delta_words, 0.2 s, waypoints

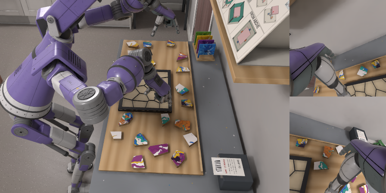R 61 816 838, -12 98 14, 88 17 -45, 72, tips 15 -12 123, 16 105 124, 6 44 74, -10 40 66. L 96 645 1088, 0 100 0, -98 0 -20, 72, tips 15 12 123, 15 -105 124, 6 -43 74, -10 -40 66. Base. Camera 986, 0 69 72, 100 0 0

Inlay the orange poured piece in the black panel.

R right 3 tipnear 2 cw 2 tipright 2 close 1t500500500i500500500m500500500r500500500 L right 0 close 1t500500500i500500500m500500499r500500500 B500500500
